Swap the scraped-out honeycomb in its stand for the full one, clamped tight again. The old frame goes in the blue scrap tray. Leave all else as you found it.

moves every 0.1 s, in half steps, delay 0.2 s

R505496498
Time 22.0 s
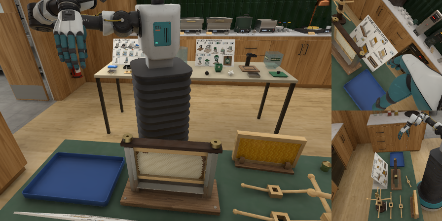C531 R434540394500600500525500403096t515488623i521606624m504606625r487607622l472604602e369515469

hold
Ri501500500r500489501l500498501
Ri502500500m501500500r500458494l502476507
Ri502500500m502500500r502437467l506446496
Rm502500500r503449447l507439468
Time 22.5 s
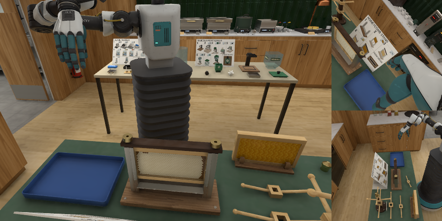C531 R434540394500600500525500403096t515488623i522605624m504606625r487599622l472602603e369516469

Rr502477457l505461455
Rl501489465
Rr500500496l500500486
Rr500500498l501500496
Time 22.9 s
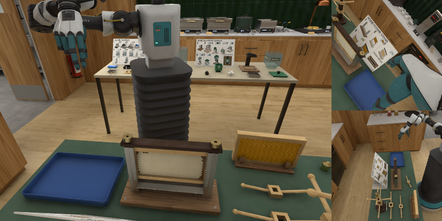C531 R434540395500600500525500403096t515488623i523606624m506606625r490539572l479537570e369516469

Rr500500498l501500498 B500503499
Rr500500498l501500498 B502511497
Rr500500498 B504522494
Rr500500498l500500499 B506533491
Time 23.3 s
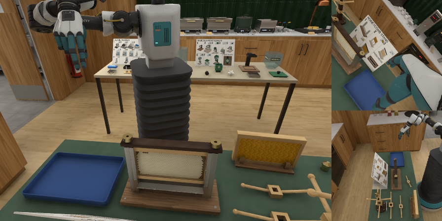C531 R434540395500600500525500403096t515488623i523606624m506606625r490539569l479538562e369516469

Rl500501499 B507544488
Rr500501499 B509553485
Rr500501499l500501499 B510559483
B511564482
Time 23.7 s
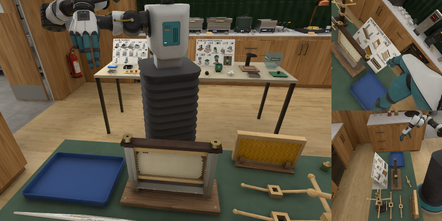C531 R446540398500600500522500403096t515488623i523606624m506606625r490539567l479539560e381515474

B511567482
B511567481
B512567481
B511565482
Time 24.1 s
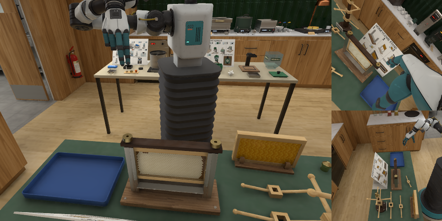C531 R469540403500600500517500402096t515488623i523606624m506606625r490540566l479539559e406516481

B510559484
B509552486
B508545487
B505534490
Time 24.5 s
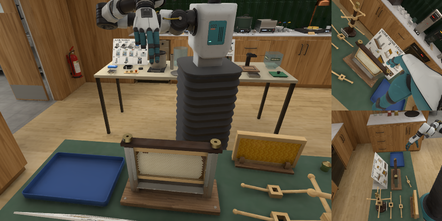C531 R490540406500600500512500401096t515488623i523606624m506606625r490540566l479539559e432516487

B503524493
B502512497
hold
hold
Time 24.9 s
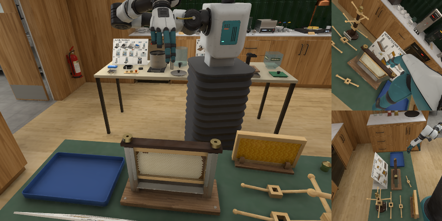C531 R501540406500600500510500400096t515488623i523606624m506606625r490540566l479539559e447517490

hold
hold
hold
hold
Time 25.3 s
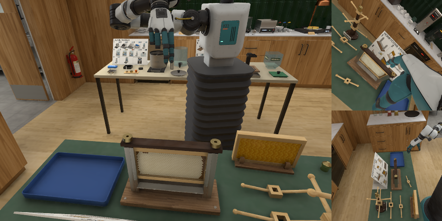C531 R499540407501600500510500400096t515488623i523606624m506606625r490540566l479539559e448517490

hold
hold
hold
hold
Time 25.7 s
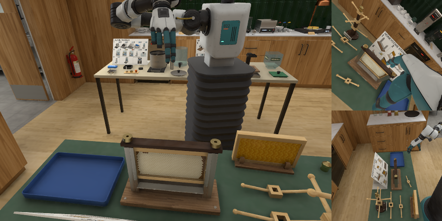C531 R501540407500600500510500400096t515488623i523606624m506606625r490540566l479539559e448516491

R502492492497502501500
R495486484494504499500
R485480472490508497500
R476478460487512495500
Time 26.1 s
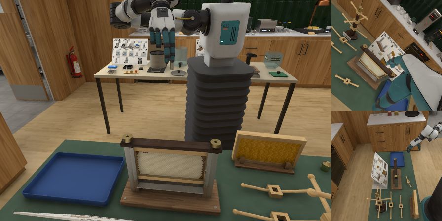C531 R500540406500600499509499400096t515488623i523606624m506606625r490540566l479539559e448515491

R464472452484516496500
R455470447482518495500e504546480
R447470445480522494500e508562468
R439474443480526494500e513572462
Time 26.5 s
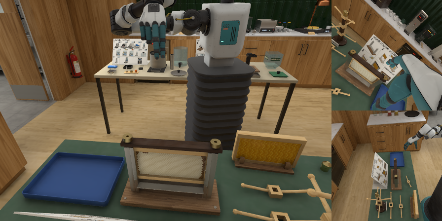C531 R493535398503599489499489401096t515488623i523606624m506606625r490540566l479539559e448522488

R430478440480530494500e516570461
R424484442481534492500e523572456
R422496446484538492500e529572454
R421508447488540489500
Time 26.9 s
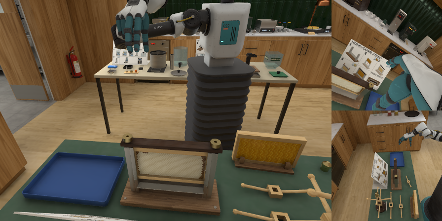C531 R479531386504597474480476405096t515488623i523606624m506606625r490540566l479539559e450536481

R424522451492542489500
R430538456497542489500
R441550462500542491500
R452560466505542491500
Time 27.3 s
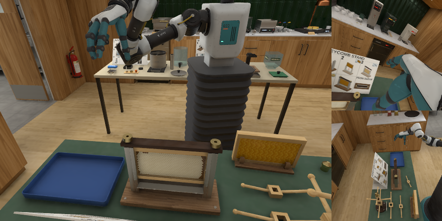C531 R462534375504594466452472417096t515488623i523606624m506606625r490540566l479539559e458551469

R467568472509540491500
R485572476514538491500
R501570480515534492500
R516568483517530493500
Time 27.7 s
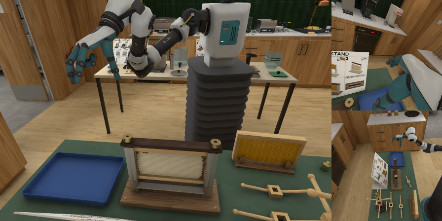C531 R452547368502595470428481433096t515488623i523606624m506606625r490540566l479539559e471563458

R527564487520526497500
R535558489519522499500
R542550493519518499500
R543542496518516500500
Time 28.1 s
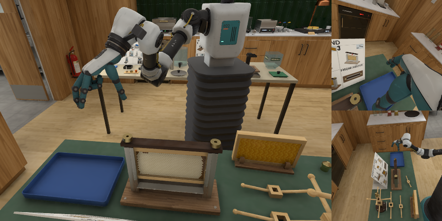C531 R455560365502598480416491446096t515488623i523606624m506606625r490540566l479539559e486569447

R543532496517512502500
R539524498515510501500
R536516501511508501500
R529512501509506500500
